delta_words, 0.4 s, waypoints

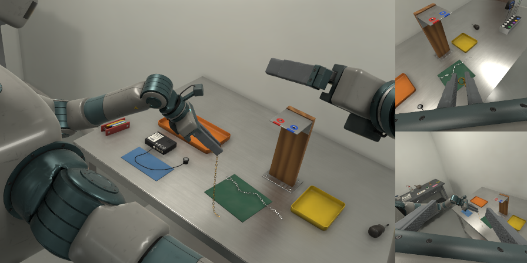R 210 327 610, -31 36 88, 91 39 16, 128. L 144 792 1048, 69 72 13, 20 -1 -98, 19. Camera 1837, 7 58 81, 99 -11 0

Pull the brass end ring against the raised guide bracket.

R left 1 tipaway 0 L right 64 up 138 away 41 tipnear 2 close 3
